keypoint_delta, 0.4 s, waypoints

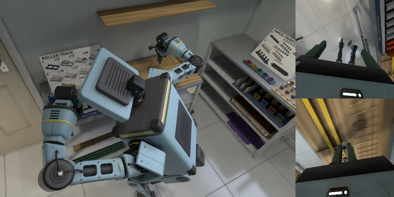R 164 979 1264, 1 100 0, -38 0 93, 17. L -290 814 532, 0 100 0, 18 0 98, 110. Base. Camera 1880, 5 75 66, 100 -7 0

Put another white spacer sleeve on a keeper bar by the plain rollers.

R367488414496499507502499492 L500500500
